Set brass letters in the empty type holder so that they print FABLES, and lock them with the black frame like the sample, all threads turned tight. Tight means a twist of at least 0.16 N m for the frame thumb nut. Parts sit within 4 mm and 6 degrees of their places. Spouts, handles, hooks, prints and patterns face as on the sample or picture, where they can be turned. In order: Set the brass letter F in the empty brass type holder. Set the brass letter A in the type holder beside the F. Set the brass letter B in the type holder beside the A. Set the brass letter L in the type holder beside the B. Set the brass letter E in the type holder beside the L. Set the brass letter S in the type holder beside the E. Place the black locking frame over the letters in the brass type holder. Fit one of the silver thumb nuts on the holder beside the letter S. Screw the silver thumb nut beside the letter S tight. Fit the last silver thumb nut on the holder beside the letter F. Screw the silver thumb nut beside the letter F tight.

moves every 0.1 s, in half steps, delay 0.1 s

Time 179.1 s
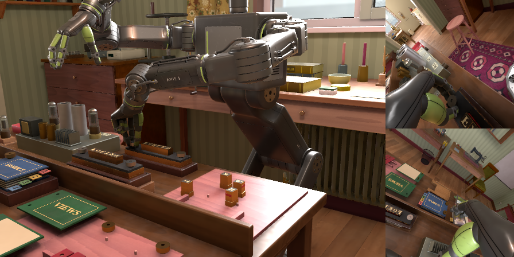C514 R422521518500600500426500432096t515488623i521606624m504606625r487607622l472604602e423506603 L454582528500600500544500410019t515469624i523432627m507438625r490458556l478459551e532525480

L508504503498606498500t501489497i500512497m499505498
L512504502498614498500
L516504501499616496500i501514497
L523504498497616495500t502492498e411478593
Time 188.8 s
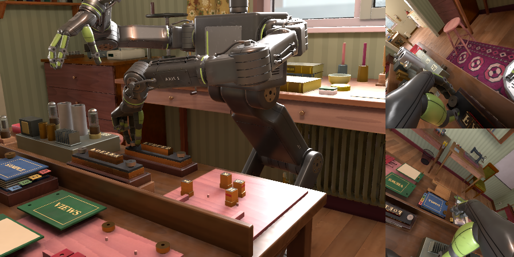C514 R422521518500600500426500432096t515488623i521606624m504606625r487607622l472604602e423506603 L455581528501600499560498420027t515474625i524433625m506432626r490459561l478459555e535522478

L502500502502434502500i499500500r500500502e505448495
L504502503500436500500r500500502
L504502503500434500500r500500502
L502502502500430500500l501501501
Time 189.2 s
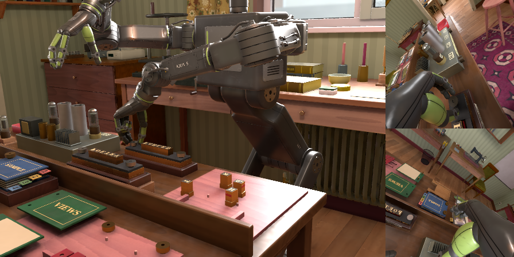C514 R422521518500600500427500432096t515488623i521606624m504606625r487607622l472604602e423506603 L455581528501600499593499464026t515474625i524432625m506432626r490459564l478459557e537512476

L500500500500426502500r500501501
L500502500500414502500r500501501l501502502
L502502502500402502500r500501501e447520533
L502500502498396500500
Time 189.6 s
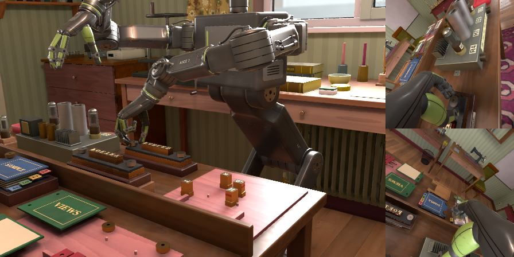C514 R422521518500600500426500432096t515488623i521606624m504606625r487607622l472604602e423506603 L455581528501600500598499522026t515474625i523432625m506432626r490460565l479461559e531517480

L502500502498394500500
L500502502498394500500e427522564
L502504502500394500500
L504502503500394500500e434496569
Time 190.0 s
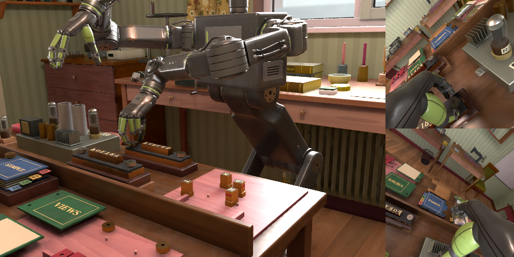C514 R422521518500600500426500432096t515488623i521606624m504606625r487607622l472604602e423506603 L455580529500600500555500584026t515474625i523432625m506432626r490460566l479461559e516523493

L504504503498396500500e441488568
L500504502498396500500e451502566
L502510502500400500500e458498561
L502510500500418500500e469484547
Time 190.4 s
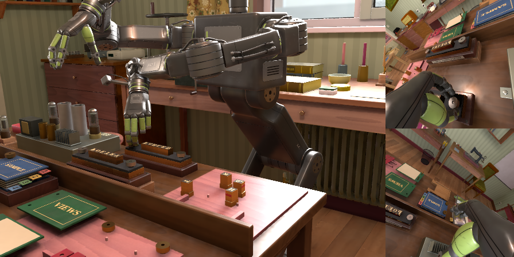C514 R422521518500600500426500432096t515488623i521606624m504606625r487607622l472604602e423506603 L455581529500600500490500599027t515474625i523432625m506432626r490460566l479461559e508523503

L502508498500438500500e477484534
L504506499500466500500e488492518
hold
Lm499497500
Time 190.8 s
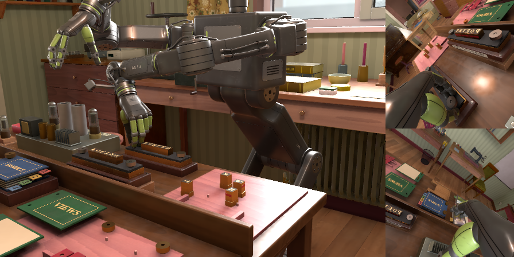C514 R422521518500600500426500432096t515488623i521606624m504606625r487607622l472604602e423506603 L454582529501600499446501584025t515474625i523433625m507435625r490460566l479461559e503521511

hold
L504504499502504500500t500494500i500505500m500503501
L504504499502510500500m500503501
L504504501500516500500t500494500i500505500m500504501
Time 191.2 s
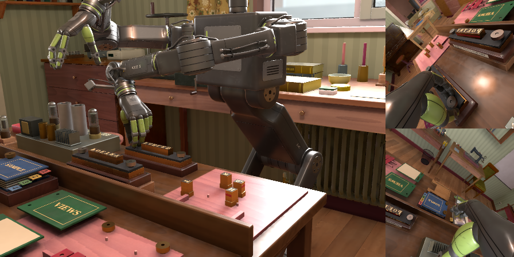C514 R422521518500600500426500432096t515488623i521606624m504606625r487607622l472604602e423506603 L455582529501600499447501585021t515472625i523435626m506436625r490460566l479461559e503521511

L502506500500528500500t500499499i500505500m500501500
L502506498502540500500t500494498i500502499m500501499e512504478
L504506499502556500500t500490497i500503498m500503498r500500499l500500499
L504506501502572500500t500485496i499504498m500505498r500500497l501500497e526510460
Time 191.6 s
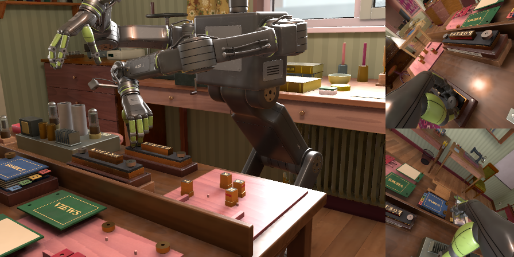C514 R422521518500600500427500432096t515488623i521606624m504606625r487607622l472604602e424507603 L455582529501600499466501594020t517472625i524437625m506438625r490460566l479461559e505520507

L502506498502588500500i499506499m500506498e536506448
L504504499502600500500r500500497l501499497
L506504499500606500500t495485496r500500497
L508506499498608498500l500500498
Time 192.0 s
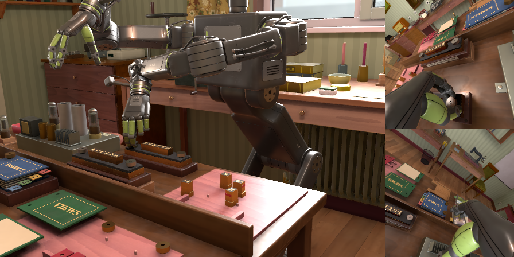C514 R422521518500600500426500432096t515488623i521606624m504606625r487607622l472604602e423506603 L454582529500600500529500596018t525471625i523439625m506438625r490460562l479460556e513519495

L511504498498608498500r500500497l500500498
L513504496500608498500
L511504496500606498500t490492498r500499497l500499498
L509504494500604500500e566472453
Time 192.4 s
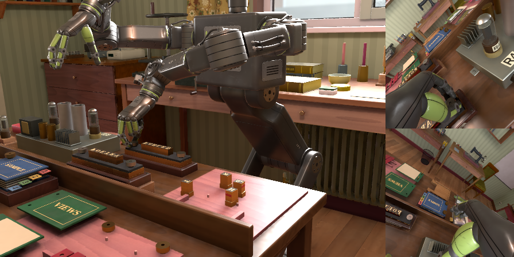C514 R422521518500600500426500432096t515488623i521606624m504606625r487607622l472604602e423506603 L454582529501600500587499549010t526464623i523441625m506438625r490460559l479460553e527515483

Re500498500 L509504494500598500500e555466465
Re500498500 L508506491500592500500r499499499l500499499e539462477
L506504491500582500500e522460490
Re500496502 L506504491500568500500
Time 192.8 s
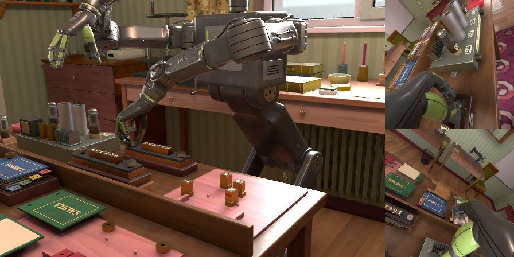C514 R422520518500600499426500432096t515488623i521606624m504606625r487607622l472604602e424507603 L455582530502600500598498482009t527463623i523440625m506438625r490459557l478459552e534507478

L504504491500558502500i499504498r500499499e504484499
L502504490500558502500e509514494
L502504490500560502500e510556492
L502504490500564502500e509584496
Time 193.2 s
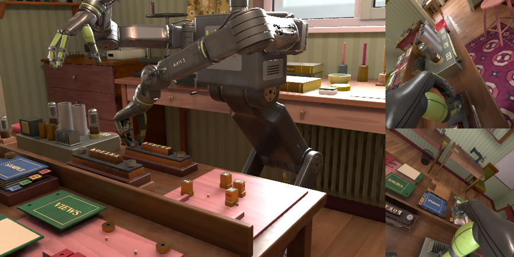C514 R422521518500600500426500432096t515488623i521606624m504606625r487607622l472604602e424507603 L455582530502600500582499443010t526464623i523440624m506438625r490458556l478459551e535510478

L502504490500568502500e499590506
L502504490500578502500e476572522
L500504490500592502500e453544536
L498504491500600502500t492493498r500499499e432520550
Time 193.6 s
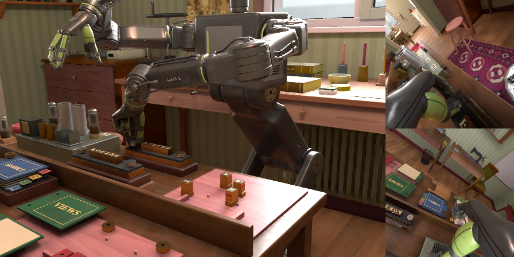C514 R422521518500600500427500432096t515488623i521606624m504606625r487607622l472604602e424507603 L455582529501600500542500409010t526463623i523440624m506438625r490458556l478459551e530525482

L497504493500602502500e419504562
L497504495500592502500
L497504495500572502500
L496504497500546502500
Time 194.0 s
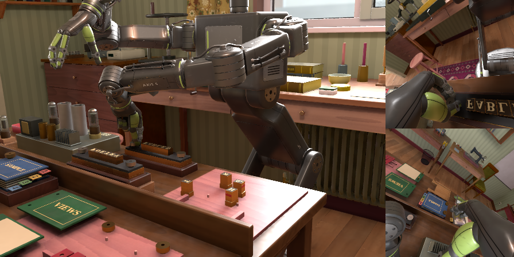C514 R422521518500600500427500432096t515488623i521606624m504606625r487607622l472604602e424506602 L455582529501600500476501403009t527463623i523440624m506438625r490457556l478459551e516526494

hold
hold
hold
L496504499498508502500t493491497i499505499m499508498
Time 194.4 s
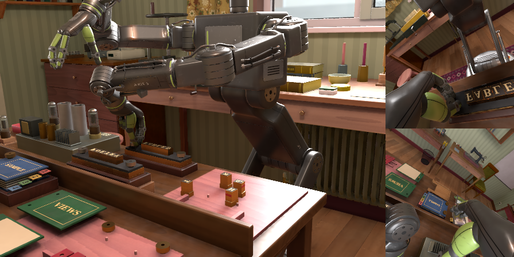C514 R422521518500600500427500432096t515488623i521606624m504606625r487607622l472604602e424507603 L455582529502600501463501407009t526463623i523440624m506438625r490457556l478459551e514526496

L496504499498518502500t494483493i499509497m499512495r500500501
L496504499497536504500t494479491i499511496m499514494
L496504499499550504500i499512495
L496502499500558502500r500500499
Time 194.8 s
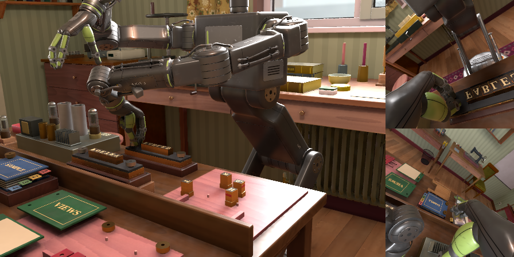C514 R422521518500600500426500432096t515488623i521606624m504606625r487607622l472604602e423506603 L455582529501600500447501415005t528460622i523441624m505439624r490457557l478459551e510526501

L496502499500556502500t491483493i498511496
L496502499498536502500t490483493i498509497m501512495e477484534
hold
hold
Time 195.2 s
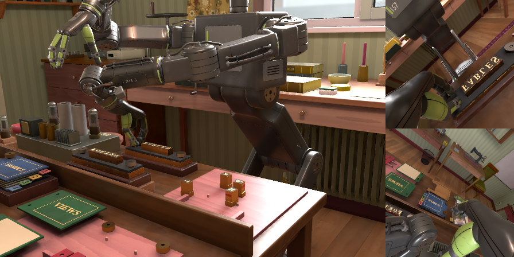C514 R422521518500600500426500432096t515488623i521606624m504606625r487607622l472604602e423507603 L455583529502600500424501435002t530457621i524441624m505440624r490457556l478459551e505524508

hold
Lt491487494i498508497m500510496r500500501
Lt489499499i499501499m501503498r500500503l500501501
Lt487513502i500493500m501495500r500502508l501502506
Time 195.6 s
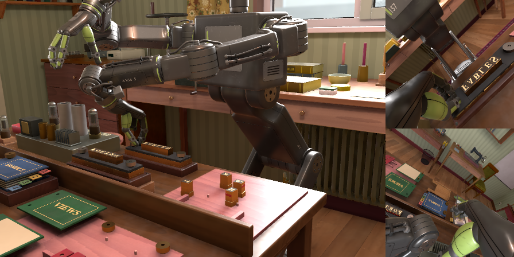C514 R422521518500600500426500432096t515488623i521606624m504606625r487607622l472604602e423507603 L455582529502600500424501435003t529458621i524441624m505439624r490457557l478459551e505524508

Lt487517503i500491501m501492501r500501506l501502507
Lt488516502i500491501m500493501
Lt489511501i500495501m500495501r500500502l500500503
L502504502500502502500t494506500i500499500r500500502
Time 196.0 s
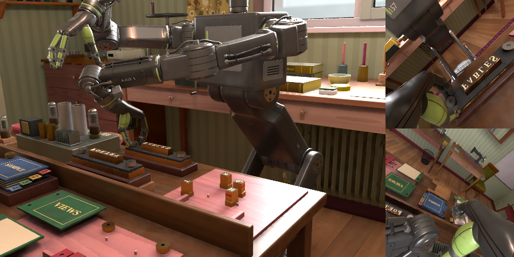C514 R422521518500600500426500432096t515488623i521606624m504606625r487607622l472604602e423506603 L454582529501600499424501435029t516475624i524432625m506432625r490459563l479461558e505524508

Lt499499500m500497501
Lt502497500r500501501
L504502499t503497500r500501501
Li500499501
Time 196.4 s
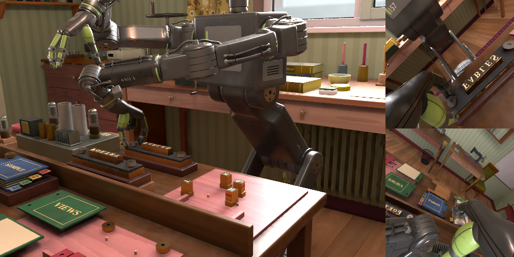C514 R422521518500600500426500432096t515488623i521606624m504606625r487607622l472604602e423506603 L454582529501600499423500436030t514476624i524431625m506431625r490459565l479461559e505524508

L502502498500498502500
L502502498500490500500i500501500
L504502501500478500500i500500499
L504502501500462502500m501500500
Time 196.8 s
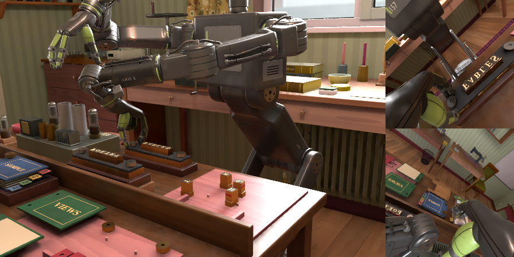C514 R422521518500600500426500432096t515488623i521606624m504606625r487607622l472604602e423506603 L454582529501600500427501432030t515476624i524431626m506429625r490460566l479461559e506524506

L502502498500442502500
L503502496500424502500m500501500e549504434
L505502497500414502500
L504502499500412500500m500501500
